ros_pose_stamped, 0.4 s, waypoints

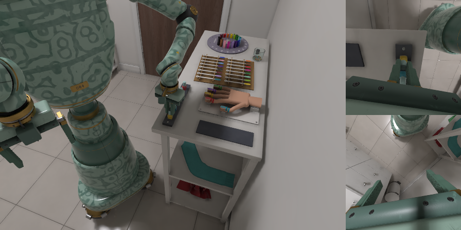R 380 -154 1059, 0 0 -100, 0 100 0, 110. L 281 284 853, 1 0 -100, -92 -40 -1, 15. Base. Camera 800 -73 1486, -56 40 -72, 59 81 0
right_pose: {position: {x: 0.3799, y: -0.1541, z: 1.0593}, orientation: {x: 0.000, y: -1.000, z: 0.000, w: 0.000}}
right_gripper: {position: 0.1100}
left_pose: {position: {x: 0.2815, y: 0.2836, z: 0.8529}, orientation: {x: -0.836, y: 0.549, z: -0.002, w: 0.003}}
left_gripper: {position: 0.0145}
base: {forward: 0.0000, left: 0.0000, turn_left: 0.000}

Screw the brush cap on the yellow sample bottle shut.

right_pose: {position: {x: 0.3801, y: -0.1539, z: 1.0594}, orientation: {x: 0.000, y: -1.000, z: 0.000, w: 0.000}}
left_pose: {position: {x: 0.2810, y: 0.2833, z: 0.8508}, orientation: {x: -0.840, y: 0.542, z: -0.002, w: 0.003}}
left_gripper: {position: 0.0295}
base: {forward: 0.0000, left: -0.0001, turn_left: 0.000}
